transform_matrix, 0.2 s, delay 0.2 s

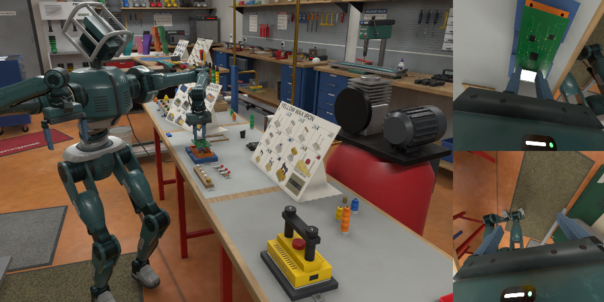R 355 -332 233, 0 0 -100, 0 -100 0, 110. L 349 294 78, 0 0 -100, -50 -87 0, 29. Base. Camera 1484 -850 622, -60 71 -36, 77 64 -1
right matrix: 1.000 -0.001 0.003 0.355 -0.001 -1.000 0.001 -0.332 0.003 -0.001 -1.000 0.233; gripper: 0.110
left matrix: 0.869 -0.496 -0.002 0.349 -0.496 -0.869 0.005 0.294 -0.004 -0.003 -1.000 0.078; gripper: 0.029
base: 0.000 0.000 0.000

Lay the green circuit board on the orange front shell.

right matrix: 1.000 -0.001 0.001 0.357 -0.001 -1.000 0.002 -0.333 0.001 -0.002 -1.000 0.232
left matrix: 0.869 -0.496 -0.008 0.351 -0.496 -0.869 0.007 0.293 -0.010 -0.002 -1.000 0.078; gripper: 0.000
base: 0.003 0.000 -0.002
